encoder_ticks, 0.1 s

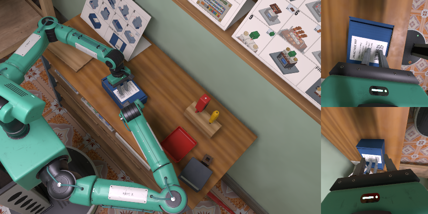R joints 104 51 -94 129 -95 64 -10, 500 -111 164, 34 37 -86, -93 3 -36, 56. L joints 83 30 -79 104 91 -79 -18, 554 18 94, 1 -34 -94, -100 2 -2, 24. Torso joints 537. Base. Camera 79 -548 1446, 37 25 -89, 75 -65 13
3234,2623,981,3519,963,2778,1933,56,2995,2392,1145,3235,3087,1149,1839,24,537,0,0,2048

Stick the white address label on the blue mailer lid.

3234,2673,995,3484,1062,2802,1838,56,2983,2394,1139,3239,3076,1157,1839,24,537,0,0,2048
